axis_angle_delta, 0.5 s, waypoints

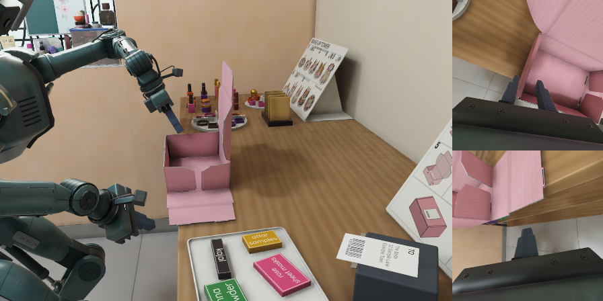R 382 -275 781, 58 48 -66, 8 -84 -54, 0. L 490 48 901, 44 -5 -90, 5 -100 8, 34. Base. Camera 395 -1077 1259, 19 91 -36, 98 -22 -3

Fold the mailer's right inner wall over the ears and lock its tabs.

right position: -0.3 -0.1 -1.1; rotation: 0.34 -0.93 -0.13 2.5; gripper: 0.0
left position: 1.9 -3.6 0.5; rotation: -0.26 0.33 0.91 52.5; gripper: 5.1
base: 0.0 0.0 0.0
